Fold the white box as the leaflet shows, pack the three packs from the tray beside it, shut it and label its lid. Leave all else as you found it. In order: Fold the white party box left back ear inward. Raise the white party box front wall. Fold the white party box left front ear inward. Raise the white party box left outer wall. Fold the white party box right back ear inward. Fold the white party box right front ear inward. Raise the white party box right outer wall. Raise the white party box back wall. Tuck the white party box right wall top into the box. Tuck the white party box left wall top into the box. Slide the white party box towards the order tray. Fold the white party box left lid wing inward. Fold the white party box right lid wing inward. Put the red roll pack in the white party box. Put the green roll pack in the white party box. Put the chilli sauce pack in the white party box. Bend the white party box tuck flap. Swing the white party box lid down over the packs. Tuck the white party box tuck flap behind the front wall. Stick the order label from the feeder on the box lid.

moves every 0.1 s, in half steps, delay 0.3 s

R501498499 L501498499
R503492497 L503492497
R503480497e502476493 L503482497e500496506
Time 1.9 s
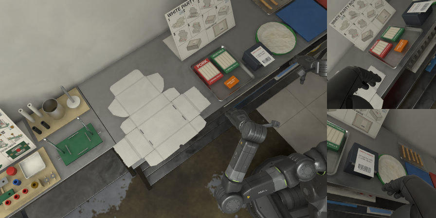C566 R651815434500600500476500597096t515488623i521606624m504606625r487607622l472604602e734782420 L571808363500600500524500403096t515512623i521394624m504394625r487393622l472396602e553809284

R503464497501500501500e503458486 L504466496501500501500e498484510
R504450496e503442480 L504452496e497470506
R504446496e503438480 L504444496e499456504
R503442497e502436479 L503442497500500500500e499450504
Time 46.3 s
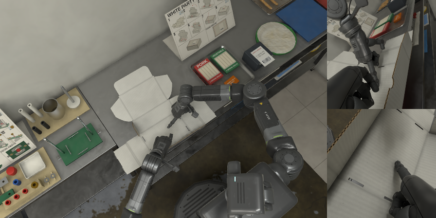C566 R513855396541589521420546461068t515516607i530653583m506544574r490540566l479539560e585781387 L489842346505599514464515408030t515485607i516422608m506456574r490460566l479461560e449818248

Ri499492513
hold
hold
Ri502492513
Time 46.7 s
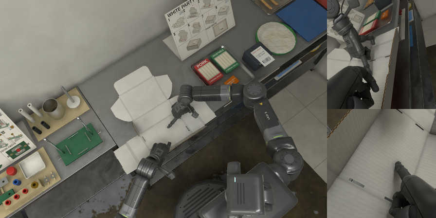C566 R514855395541589521420546461068t515516607i527653583m506544574r490540566l479539560e585781387 L486840337503600507458507409030t516485607i516422608m506456574r490460566l479461560e443812243

Ri503491513
Ri504491513
Ri505491513 L500500500
Ri505491513
Ri505491513
Ri505491513
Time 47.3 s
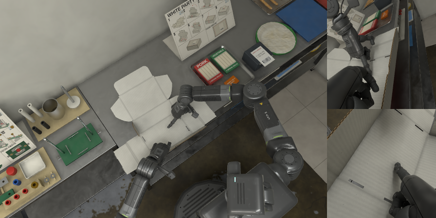C566 R513855395540589521420545461067t515516607i527651586m506544574r490540566l479539560e585781387 L486840336503600506458507409030t516485607i516422608m506456574r490460566l479461560e443812243

Li503504503
Li504505503
Ri503491513 Li504506503
Ri502491513 Li503496503
Ri501491513 Li502488502
Ri500491512 L499500501i502488502
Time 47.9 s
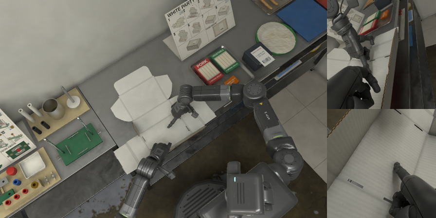C566 R513855395540589521420545461067t515516607i529651586m506544575r490540566l479539560e585781387 L486840336503600506458507409028t516485607i520426611m506456574r490460566l479461560e443812243

Li501487501
Li501487500
Ri501491512 Li501487500
Ri501491512 Li501487499
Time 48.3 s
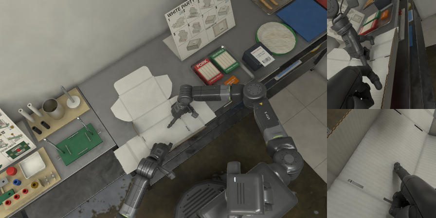C566 R513855395540589521420545461067t515516607i528651586m506544575r490540566l479539560e585781387 L486840336503600506458507409033t516485607i522417613m506456574r490460566l479461560e443812243

Ri502491512 Li501487498
Ri503491512 Li501487497
Ri504491512 Li501487496
Li501488496
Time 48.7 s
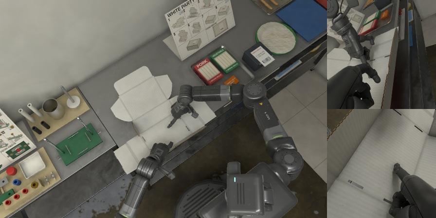C566 R513854395540589521420545461066t515516607i527650588m506544575r490540566l479539560e585781387 L486840336503600506458507409042t516485607i524399614m506456574r490460566l479461560e443812243

Ri505491512 Li501491497
Li500493498
Li500495499
L501498501i500495499
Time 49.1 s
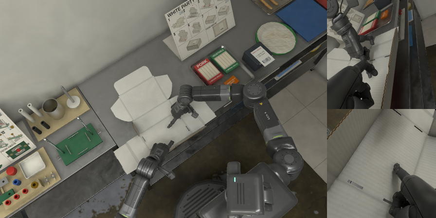C566 R513854395540589521420545461066t515516607i527650588m506544575r490540566l479539560e585781387 L486840336503600506458507409049t516485607i525384610m506456574r490460566l479461560e443812243

Ri503491512 Li500496499
Li500496499
Ri502491512 Li500496498
Ri501491512 Li501496498
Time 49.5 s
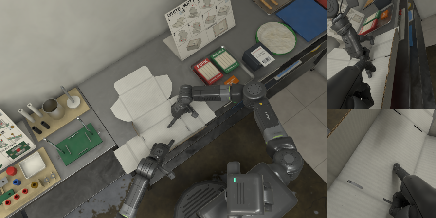C566 R513854395540589520420545461066t515516607i528650588m506544575r490540566l479539560e585781387 L486840336503600506458507409054t516485607i525375607m506456574r490460566l479461560e443812243

L485498490499502501500i501496498
Ri501491512 L450492465493506504500
L420484444489510505500i500497499
L406482435489510505500i500497499
L408484434489510505500i500497498
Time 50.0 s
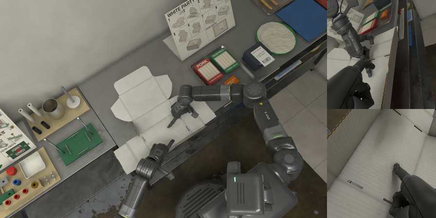C566 R513854395540589520420545461066t515516607i528650588m506544575r490540566l479539560e585781387 L484840335502600505457506410057t516485607i526368605m506456574r490460566l479461560e443811243

Ri502491512 L409484435487510507500i500496498
L410482436487512507500i500496498
Ri503491512 L410482439487510507500i500497498
L417494444487510507500i500496496
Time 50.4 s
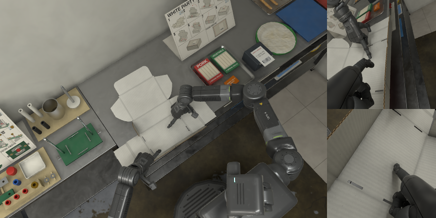C566 R513854395540589521420545461066t515516607i527650588m506544574r490540566l479539560e585781387 L463836319497600496450495414060t516485607i526364602m506456574r490460566l479461560e437797226

Ri504491512 L433516451484512510500i501496496
L451546461483514511500
L473574476484512510500
Ri505491512 L499588496489508508500
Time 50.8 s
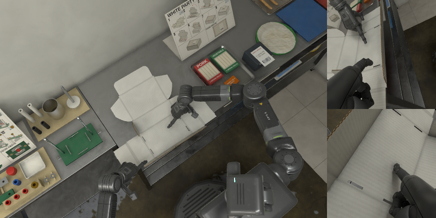C566 R513854395540589521420545461066t515516607i527650588m506544575r490540566l479539560e585781387 L446835306491599488444485419062t516485607i526358598m506456574r490460566l479461560e436789218

L529588519i500499500
L538564539
Ri504491512 L518530553
Ri503491512 L491498559i500500499
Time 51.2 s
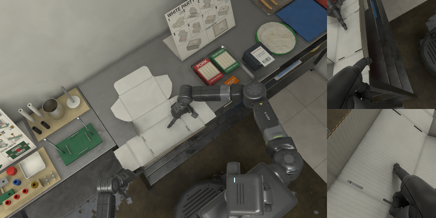C566 R513854395540589521420545461066t515516607i528650588m506544575r490540566l479539560e585781387 L443849303485597481440476424063t516485607i527357597m506456574r490460566l479461560e436792219

Ri502491512 L479478568i500499498
L486472572500504500500i500496495
Ri501491512 L500472578500510500500i498496495
Ri501491512 L517478581500516500500i497496495
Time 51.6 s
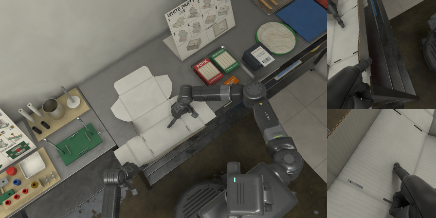C566 R513854395540589521420545461066t515516607i528651587m506544575r490540566l479539560e585781387 L446854314485597481440476424063t516485607i527357598m506456574r490460566l479461560e438800228

Ri501491512 L533486580500526500500i497496494
L544496571500534500500i497496494
L554506556503538500500i499496494
Ri502491512 L553512538503536500500i502499498
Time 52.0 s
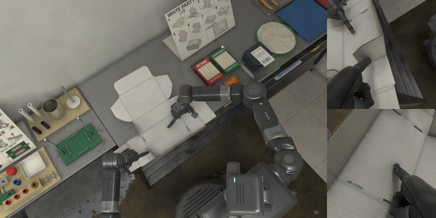C566 R513854395540589521420545461066t515516607i527650588m506544575r490540566l479539560e585781387 L446850329483597482433475430064t516485607i526355596m506456574r490460566l479461560e438803245

L546516516500530500500i505503504
L520508503500514500500i507508509
L477492494500488500500i507510511
L444482482500470500500i504510510
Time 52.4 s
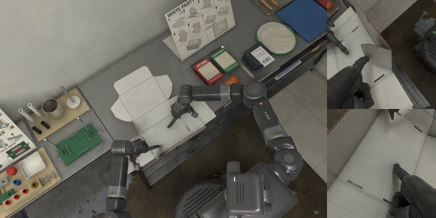C566 R513854395540589520420545460066t515516607i527650588m506544574r490540566l479539560e585781387 L456851339479597488418476449065t516485607i525353592m506456574r490460566l479461560e441805259

L430484459500466500500i500505506
Ri503491512 L429490444500468500500i496498499
L426490441501468499500i495494494
L427490440504466496500i496494493e483476419
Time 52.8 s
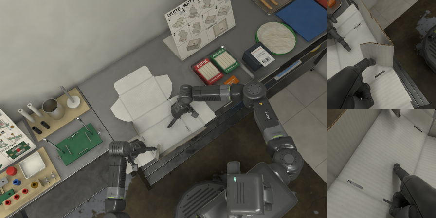C566 R513854395540589520420545460066t515516607i527650588m506544574r490540566l479539560e585781387 L451850337481597486423476441060t516485607i532364604m506456574r490460566l479461560e440804258

L432496433510466493500
L445504420513468490500
Ri502491512 L458514405517470489500i500499499
L466524396520470489500
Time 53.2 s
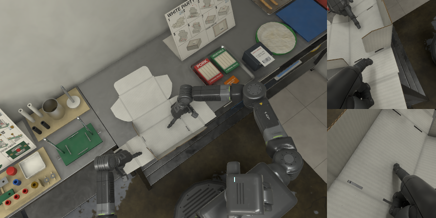C566 R513854395540589520420545461066t515516607i528650588m506544575r490540566l479539560e585781387 L436848324486598484438479424062t516485607i527358598m506456574r490460566l479461560e437801243

L473530395521472488500
L479542406523476486500
L486566422528478486500
L490570443524482490500
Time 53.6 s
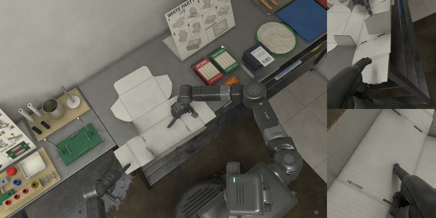C566 R513854395540589521420545461066t515516607i527650588m506544575r490540566l479539560e585781387 L428852305497600495455494411063t516485607i526357597m506456574r490460566l479461560e438794217

Ri503491512 L493544470513490496500
Ri504491512 L497514494504498499500
hold
Ri505491512
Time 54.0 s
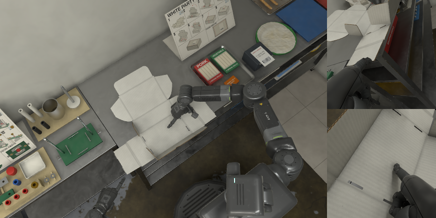C566 R513854395540589521420545461066t515516607i527650588m506544574r490540566l479539560e585781387 L425863290504599512469513406063t516485607i526357597m506456574r490460566l479461560e442785201

hold
hold
L505530511506500497500
L508558523510500496500
Ri503491512 L514558534510500496500
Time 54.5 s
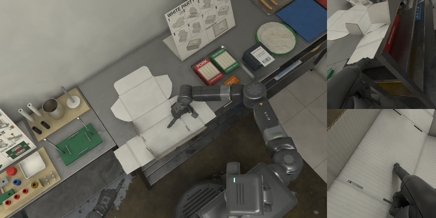C566 R513854395540589521420545461066t515516607i528650587m506544574r490540566l479539560e585781387 L425864290504599513469514406063t516485607i526357597m506456574r490460566l479461560e443786200

L515534544e507544527
Ri502491512 L519514551503500500500e498526527
Ri502491512 L519500551
Ri502491512 L516482537
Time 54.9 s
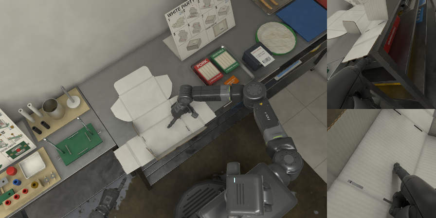C566 R513854395540589521420545461066t515516607i528650587m506544575r490540566l479539560e585781387 L427873295507598519469520407063t516485607i526357597m506456574r490460566l479461560e445798205

Ri502491512 L508462520
L503448511499504501500i501499500
L498438516496510501500i501499499
L498432527494518503500i501499499
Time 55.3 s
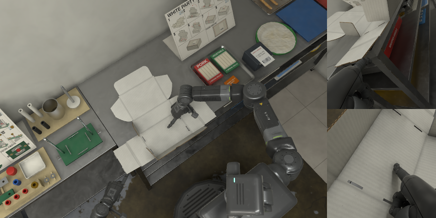C566 R513854395540589521420545461066t515516607i528650588m506544574r490540566l479539560e585781387 L430873303507598520469521407063t516485607i526357597m506456574r490460566l479461560e444800208

L497430540494522503500i500499499
Ri503491512 L501436561493528501500
L506448578493532501500i498498497
Ri504491512 L514468589496534501500i498496494
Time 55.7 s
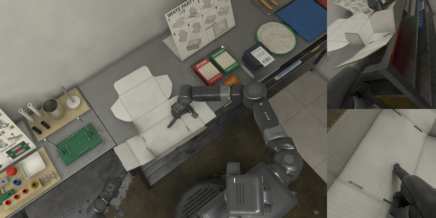C566 R513854395540589521420545461066t515516607i527650588m506544575r490540566l479539560e585781387 L430861306506598517462518409063t516485607i527357597m506456574r490460566l479461560e442795209

L521484594499534501500
L530498591499534501500i500496495
L534504587500532500500i501496495e503516609
L538508577500528500500i503496495
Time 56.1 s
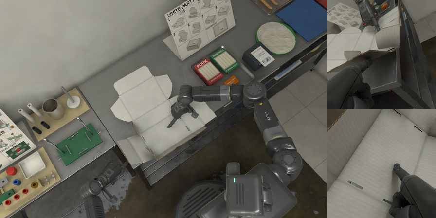C566 R513854395540589521420545461066t515516607i527650588m506544574r490540566l479539560e585781387 L431851320508599512443514419063t516485607i526357598m506456574r490460566l479461560e438800225

L540510567500524500500i503497495
Ri502491512 L543512553499514501500i500497495
L542510540497506503500i497498497
L522506517i493499499
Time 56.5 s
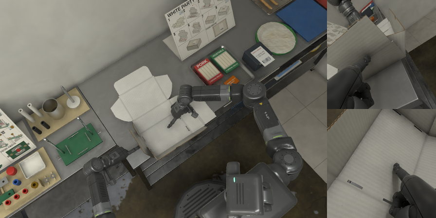C566 R513854395540589521420545461066t515516607i528650588m506544575r490540566l479539560e585781387 L438851337511599510426515434066t516485607i529351590m506456574r490460566l479461560e439804248

Ri501491512 L496500499499498504500i489502504
L461494477497498506500i488505507
Ri501491512 L430492459494496508500i488509512
L410494453493496510500i489509512
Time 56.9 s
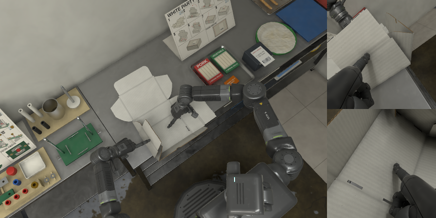C566 R513854395540589520420545461066t515516607i528650588m506544574r490540566l479539560e585781387 L445852345512599508421514440067t516485607i530349587m506456574r490460566l479461560e441806256

Ri503491512 L405496453491496508500
Ri504491512 L412482452491498508500i500506507
Ri504491512 L416460451493500510500i507501501e479458487
Ri504491512 L424442451493502510500i508499499e478452488
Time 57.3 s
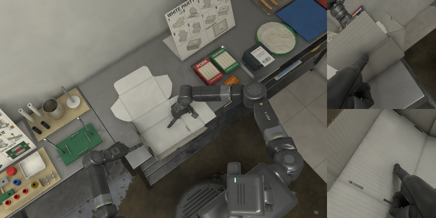C566 R513854395540589521420545461066t515516607i527650588m506544574r490540566l479539560e585781387 L432850337507600506420509441063t516485607i519356596m506456574r490460566l479461560e438802253

Ri503491512 L437430458491504511500
Ri502491512 L469414480490506513500i503498498
L499398504490506513500
Ri501491512 L525400523491506511500
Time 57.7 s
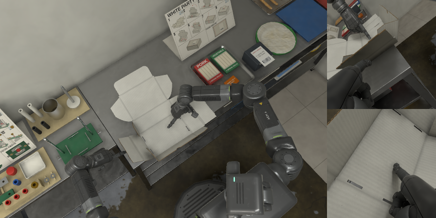C566 R513854395540589520420545461066t515516607i528650588m506544575r490540566l479539560e585781387 L416844328502600502419503441062t516485607i524358599m506456574r490460566l479461560e435795252

L542418535491504511500
Ri500491512 L563452550493502510500
Ri500491512 L578480563496500507500e505496537
L591498573496500504500
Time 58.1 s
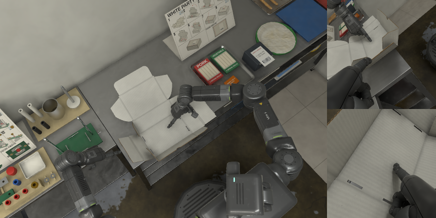C566 R513854395540589520420545461066t515516607i528650588m506544574r490540566l479539560e585781387 L413825326494600496417493444063t516485607i527356597m506456574r490460566l479461560e432787253

L592502572496500504500
L595512569497500506500
Ri502491512 L595520564499500504500
Ri503491512 L595534558
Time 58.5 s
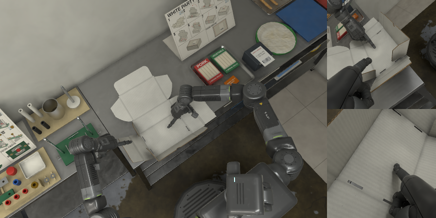C566 R513854395540589520420545460066t515516607i527650588m506544574r490540566l479539560e585781387 L428819338488599492418485445063t516485607i527356597m506456574r490460566l479461560e433785261

L594544551500502500500
Ri504491512 L594548548
L588544545501502499500e528522540
L559530529
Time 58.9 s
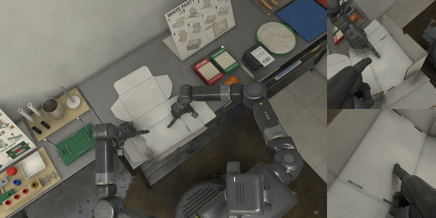C566 R513854395540589520420545460066t515516607i527650588m506544574r490540566l479539560e585781387 L447823351485598490418482446063t516485607i527356597m506456574r490460566l479461560e437789271

hold
Ri502491512
Ri501491512
hold
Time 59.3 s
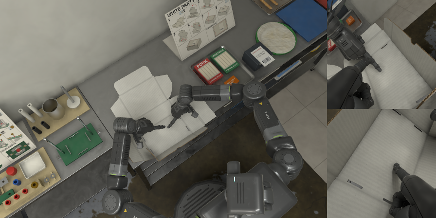C566 R513854395540589520420545461066t515516607i528650588m506544575r490540566l479539560e585781387 L464831359485598490417482447063t516485607i527356597m506456574r490460566l479461560e443793279

Ri500491512
Ri500491512
Lt514493503m500500505r500500501
Lt538475502m498489532r499500517l500500504
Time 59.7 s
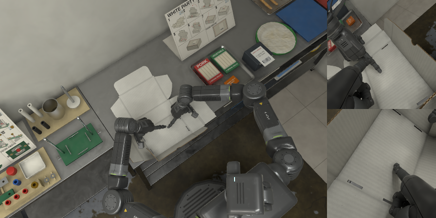C566 R513854395540589520420545461066t515516607i528650588m506544574r490540566l479539560e585781387 L464832359485599491417483447063t516485607i527356597m506456574r490460566l479461560e443794279

Lt550454490m497446551r496473548l496492529
Ri501491512 Lt538439474m498403529r493421546l487459544
Ri502491512 Lt508437466m500404493r493402515l478426524
Lt489454473r496424484l484429499
Ri503491512 Lt484475484i500501501m501486489r500476487l494465489
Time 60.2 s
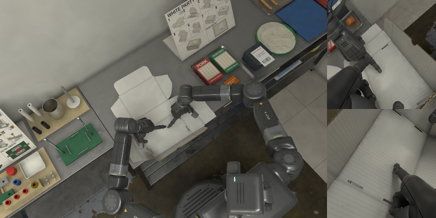C566 R513854395540589520420545460066t515516607i527650588m506544575r490540566l479539560e585781387 L464832359485599491417483447046t562453606i527356597m503427622r488450603l480458579e443794279

Lt491492496i499509508m501503503r501496496l500489492
Ri503491512 Lt499501502i498530516m500522513r501510506l501500500
Ri503491512 Lt504505505i497549511m500543512r502530510l504514506
Lt505505504i497547501m500554502r503548505l507534506
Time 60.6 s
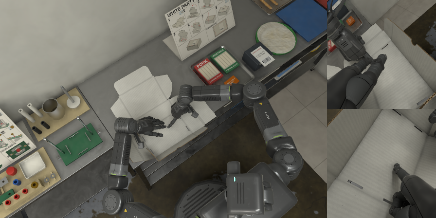C566 R513854395540589520420545460066t515516607i527650588m506544574r490540566l479539560e585781387 L464832359485599491417483447030t561398574i527356597m504350605r483361604l459386593e443794279

Lt504504502i498532492m500541493r503545495l508540498
Lt503503501r501526493l505527494
Lt502503502
Ri502491512 Lr500504498l500505497
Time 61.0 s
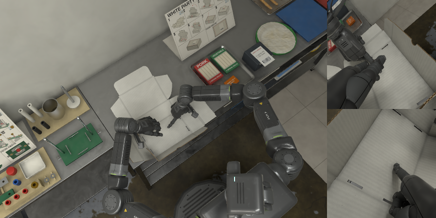C566 R513854395540589520420545460066t515516607i528650588m506544574r490540566l479539560e585781387 L464832359485599491417483447000t562401578i524405611m504395619r485394615l463402599e443794279

L501508501l500503498
Ri501491512 L506544506
R514526497 L511586511
R511522495 L513606513
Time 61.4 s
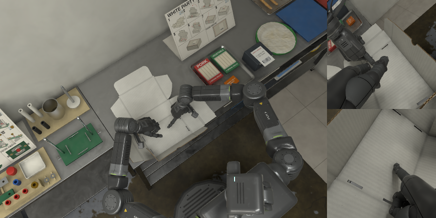C566 R513854395540589520420545461066t515516607i528650588m506544575r490540566l479539560e585781387 L464832359486599491417483447000t564404580i523419605m504415611r486420607l468429593e443794279

R507514493i501491512 L513600513
R499502490 L507576507
R492492489 L504552501
R490482487i503495506e462478495 L501532499
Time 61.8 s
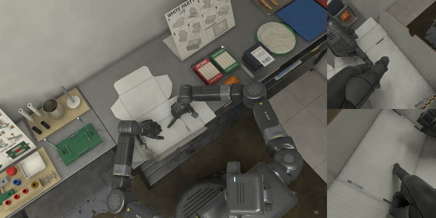C566 R512854395540589520420545461066t515516607i527649589m506544574r490540566l479539560e585781387 L466849361486599490417483447000t565405580i523419605m504415611r487422606l468431591e448802280

R490472487i504501499 L500524497
R494458491i504504495 L500514497
R500446500i500504495 L499514496499500501500m500499502
R520450520500502500500i498503496
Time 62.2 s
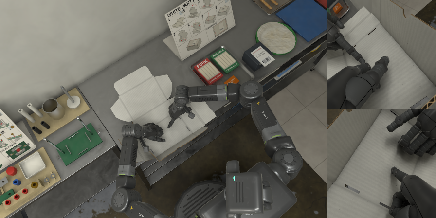C566 R510851393545587522423550461062t515516607i528642599m506544574r490540566l479539560e580778386 L467859363486599491417483447000t565405580i523419605m505416610r487422606l468431591e450805280

R543464542497504506500i497500500 Lm500498503
R564474563496504510500i498498502 Lm500497504
R575478577494506514500e582490513
R578486583494506514500i499498502 Lm500496505
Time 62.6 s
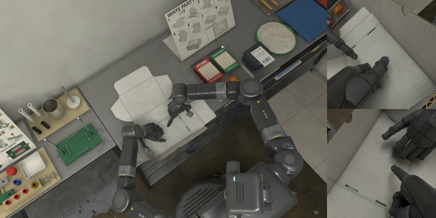C566 R512841395546586523423552462064t515516607i529646593m506544574r490540566l479539560e584774388 L467859363487599492417485447000t565405580i523419605m505418609r487422606l468431591e450806280

R571492584494506514500
R557510590493506515500 Lm500495505
R544522597493504515500 Lm500494505
R535534600493504515500
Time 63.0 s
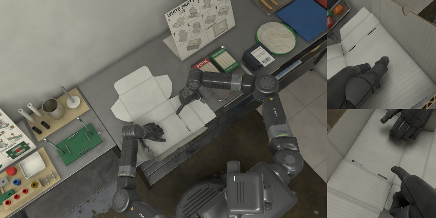C566 R525838408540590519418544463063t515516607i527644596m506544574r490540566l479539560e597772389 L467859363487599492417485447000t565405580i523419605m505418609r487422606l468431591e450805280

R527542594494504514500 Lm500493505
R510562571496502513500
R495578547497500511500
R490558518 Lm499492505
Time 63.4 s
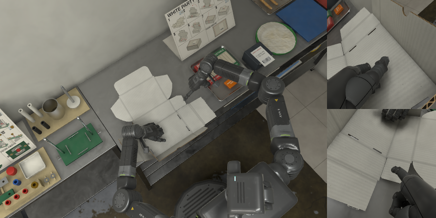C566 R535842428530595512413532464063t515516607i527644596m506544574r490540566l479539560e601777389 L467859363487599493417485447000t565405580i523419605m505418610r487422606l468431591e450805280

R494524506
Lm499491505
hold
Lm499491505
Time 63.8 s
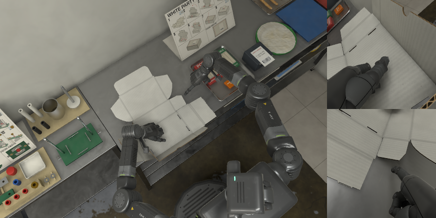C566 R535856439523597509410524464063t515516607i527644596m506544575r490540566l479539560e588785386 L467859363487599493417485447000t565405580i523419605m505418610r487422606l468431591e450805280

R499498499
R496498496 Lm499490505
R480502488
R464504477
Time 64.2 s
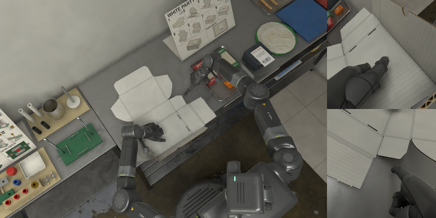C566 R535856439523597509410525464063t515516607i527644596m506544575r490540566l479539560e588785386 L467859363487599493417485447000t565405580i523419605m505417611r487422606l468431591e450805280

R462498464e508494503 Lm499489505
R475486457501500499500
R492466449501500499500i502502498
R501452441i506506493
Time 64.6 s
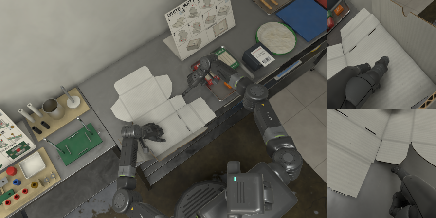C566 R530856436523597509410525464063t515516607i526643597m506544575r490540566l479539560e587786386 L467859363487599493417485447000t565405580i523419605m505417611r487422606l468431591e450805280

R501448432499502499500i511509489 Lm499487505
R494456425499506499500i512508488 Lm499487504
R478468426500510497500i509506490
R466478430501514496500i502503496
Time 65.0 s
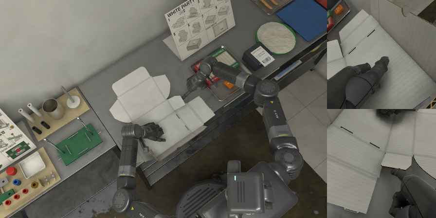C566 R530850426524597510410525465062t515516607i526642598m506544574r490540566l479539560e598782388 L467859363487599493417485447000t565405580i523419605m505417611r487422606l468431591e450805280

R451492438502514493500i494498504e473486504
R443504452502512493500i488496507
R440524467500508494500i488491511
R448538481i488490511 Lm500489505
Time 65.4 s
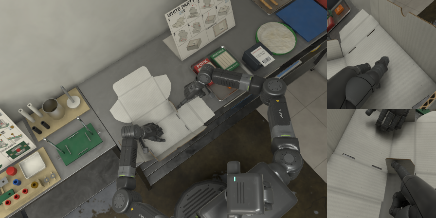C566 R524844410528596508408529474065t515516607i533648590m506544575r490540566l479539560e603777389 L467859363487599493417485446000t565405580i523419605m504415611r487422606l468431591e450805279

R473524493i493492508
R503496503i500497503 Lm500490505
R537470512i509504495
R563460519i511504495
